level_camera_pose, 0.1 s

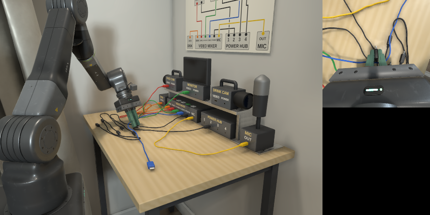R -123 347 982, 34 89 -31, -68 0 -74, 11. Base. Camera 375, -1 27 96, 100 3 0
R469587495534589469432500426011 B500500500

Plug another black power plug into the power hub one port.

R472578495535589471436500423000
